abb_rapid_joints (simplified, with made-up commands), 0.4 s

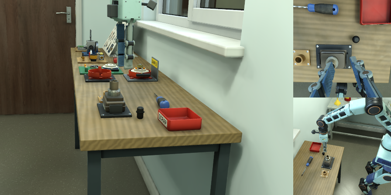R joints -45 41 -31 91 24 54 158, 527 223 970, 1 0 -100, 48 -88 0, 38. Torso joints 396. Base. Camera 587 -805 1139, 1 96 -26, 100 0 4
MoveAbsJ [-45.5,40.7,-30.5,90.8,23.8,54.4,158.4], v10, fine, tool0;
g_MoveTo 37.8;
Set_torso [395.6];
Set_base [0.0,0.0,0.0];

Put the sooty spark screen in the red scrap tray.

MoveAbsJ [-36.7,51.2,-27.6,83.4,27.3,51.6,152.1], v300, fine, tool0;
